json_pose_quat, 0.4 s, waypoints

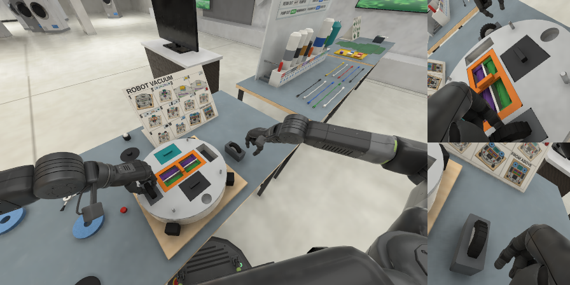R 441 -260 899, -2 6 -100, 96 26 0, 19, tips 15 23 124, 15 70 126, 7 44 74, -10 40 66, -22 39 60. L 330 151 930, 0 -1 -100, -51 86 -1, 4, tips 16 -33 124, 15 -61 126, 7 -45 63, -10 -43 56, -22 -41 51. Base. Head -11 46. Camera 90 -17 1381, 65 -14 -75, -20 -98 1
{"right": {"position": [0.441, -0.260, 0.899], "rotation": [0.027, -0.606, -0.795, -0.020], "gripper": 0.019, "thumb": [0.015, 0.023, 0.124], "index": [0.015, 0.070, 0.126], "middle": [0.007, 0.044, 0.074], "ring": [-0.010, 0.040, 0.066], "little": [-0.022, 0.039, 0.060]}, "left": {"position": [0.330, 0.151, 0.930], "rotation": [0.000, -0.263, 0.965, -0.008], "gripper": 0.004, "thumb": [0.016, -0.033, 0.124], "index": [0.015, -0.061, 0.126], "middle": [0.007, -0.045, 0.063], "ring": [-0.010, -0.043, 0.056], "little": [-0.022, -0.041, 0.051]}, "base": [0.000, 0.000, 0.000], "head": [-0.201, 0.800]}

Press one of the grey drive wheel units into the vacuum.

{"right": {"position": [0.441, -0.259, 0.899], "index": [0.015, 0.070, 0.125], "middle": [0.006, 0.043, 0.073], "ring": [-0.010, 0.041, 0.066], "little": [-0.021, 0.039, 0.059]}, "left": {"position": [0.330, 0.151, 0.940], "rotation": [-0.001, -0.264, 0.965, -0.006], "gripper": 0.006, "thumb": [0.016, -0.032, 0.124], "index": [0.015, -0.062, 0.126], "ring": [-0.010, -0.042, 0.056], "little": [-0.021, -0.041, 0.051]}}
